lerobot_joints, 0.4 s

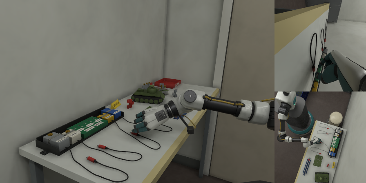R joints 7 60 109 92 -38 -102, 556 -368 29, 84 -7 -54, 10 99 3, 7, tips 15 31 125, 16 62 125, 6 44 75, -10 40 67, -21 39 59. Torso joints 220. Base. Camera 190 318 406, 46 -85 -27, -88 -48 3
{"j1.pos": 6.7, "j2.pos": 59.7, "j3.pos": 108.7, "j4.pos": 92.0, "j5.pos": -37.9, "j6.pos": -102.3, "grip.pos": 7, "thumb_x.pos": 15.1, "thumb_y.pos": 31.2, "thumb_z.pos": 124.5, "index_x.pos": 15.8, "index_y.pos": 62.1, "index_z.pos": 125.3, "middle_x.pos": 6.1, "middle_y.pos": 43.6, "middle_z.pos": 74.8, "ring_x.pos": -9.8, "ring_y.pos": 40.1, "ring_z.pos": 66.6, "little_x.pos": -21.4, "little_y.pos": 39.1, "little_z.pos": 59.5, "t1.pos": 220.3, "forward.pos": 0.0, "left.pos": 0.0, "turn_left.pos": 0.0}

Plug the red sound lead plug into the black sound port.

{"j1.pos": 6.7, "j2.pos": 58.1, "j3.pos": 107.8, "j4.pos": 91.6, "j5.pos": -38.4, "j6.pos": -103.7, "grip.pos": 7, "thumb_x.pos": 15.3, "thumb_y.pos": 31.4, "thumb_z.pos": 124.5, "index_x.pos": 15.7, "index_y.pos": 62.8, "index_z.pos": 125.2, "middle_x.pos": 6.1, "middle_y.pos": 43.8, "middle_z.pos": 74.6, "ring_x.pos": -9.8, "ring_y.pos": 40.1, "ring_z.pos": 65.6, "little_x.pos": -21.2, "little_y.pos": 39.1, "little_z.pos": 60.0, "t1.pos": 220.3, "forward.pos": 0.0, "left.pos": 0.0, "turn_left.pos": 0.0}
